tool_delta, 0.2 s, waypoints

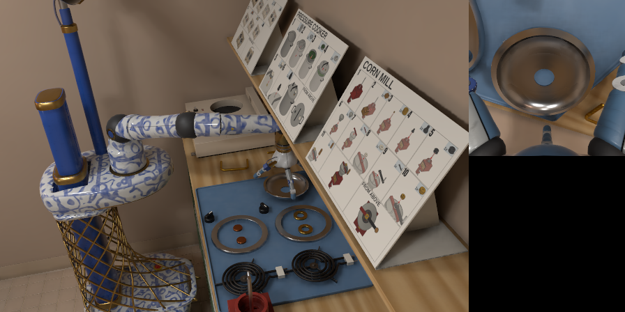R 111 997 1438, -1 100 2, -19 -2 98, 142, tips 0 -109 127, 96 56 129, -96 55 128. Base. Camera 1034, -4 52 86, 100 8 0

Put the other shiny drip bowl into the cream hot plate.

R495499499501499500500t500500500i500500500m500500500 B500500500
